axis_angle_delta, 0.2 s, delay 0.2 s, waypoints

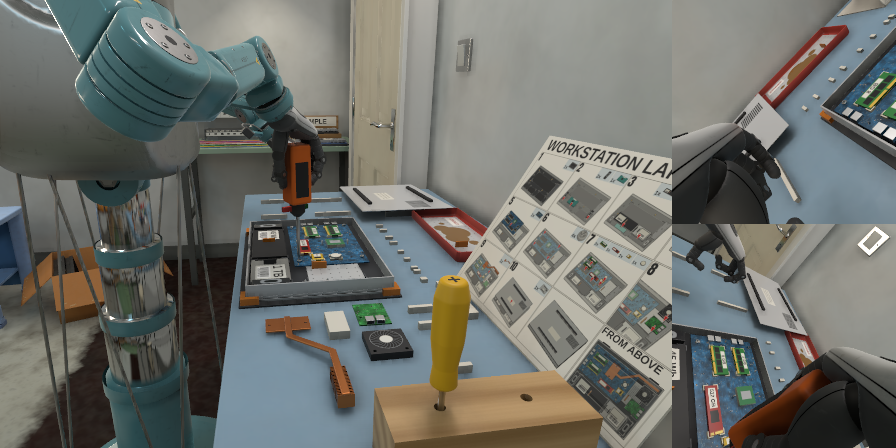R 333 -97 178, 4 0 -100, 77 64 3, 34, tips 27 20 124, 19 71 125, 3 67 125. L 352 245 90, 1 0 -100, -100 10 -1, 28, tips 16 -17 107, 16 -77 108, 6 -43 74. Base. Camera 261 -908 348, 16 94 -30, 99 -17 0

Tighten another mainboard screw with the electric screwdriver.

right position: -0.1 -0.1 0.2; rotation: 0.04 0.11 0.99 3.2; gripper: 1.9; thumb: -0.6 2.9 -0.8; index: 0.1 -2.0 -0.6; middle: 0.1 -0.6 -0.2
left position: 0.0 0.0 0.0; gripper: 2.8; thumb: 0.0 0.0 0.0; index: 0.0 0.0 0.0; middle: 0.0 -0.1 -0.1
base: 0.0 0.0 0.0
